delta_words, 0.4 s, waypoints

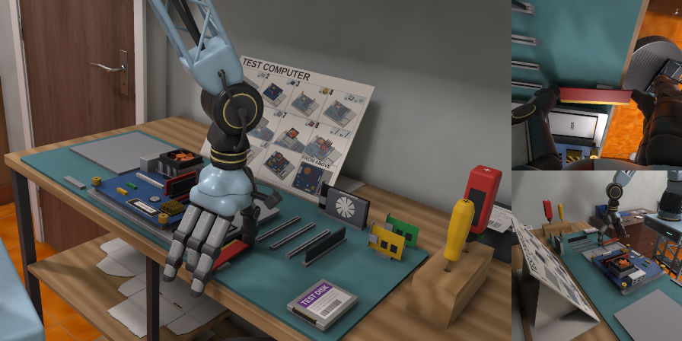R -20 485 756, 1 100 1, -58 1 -82, 126, tips 0 -78 176, 30 104 172, 0 72 178, -30 104 172. Base. Camera 514, 3 39 92, 100 -8 0

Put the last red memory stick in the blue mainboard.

R up 21 near 1 tipaway 0 close 15t500506501i500491504m500489501r500492504 B500500500
